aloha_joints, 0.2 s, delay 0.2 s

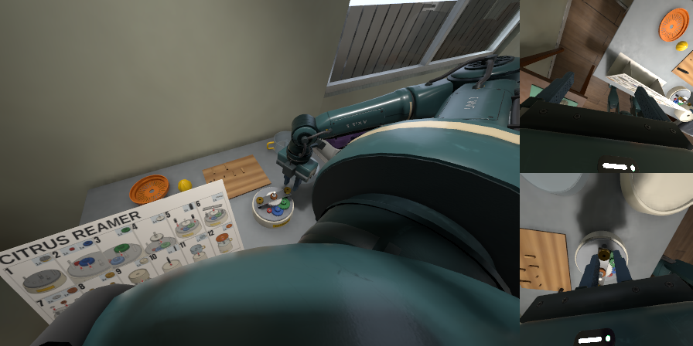R joints 13 96 -38 131 -101 67 126, 283 -370 929, 0 2 -100, -100 -7 -1, 26. L joints 114 45 -86 72 -79 115 -150, 505 314 1252, 0 0 -100, 0 -100 0, 110. Torso joints 455. Base. Head -42 48. Camera 88 -53 1381, 50 -45 -74, -67 -74 0
[1.998, 0.781, -1.502, 1.257, -1.380, 2.012, -2.610, 1.00, 0.231, 1.679, -0.661, 2.287, -1.771, 1.166, 2.204, 0.23, 0.455, 0.000, 0.000, 0.000, -0.734, 0.838]

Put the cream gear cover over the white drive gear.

[1.998, 0.781, -1.502, 1.257, -1.380, 2.012, -2.610, 1.00, 0.212, 1.904, -0.828, 2.276, -1.695, 0.897, 1.831, 0.21, 0.455, 0.000, 0.000, 0.000, -0.733, 0.838]
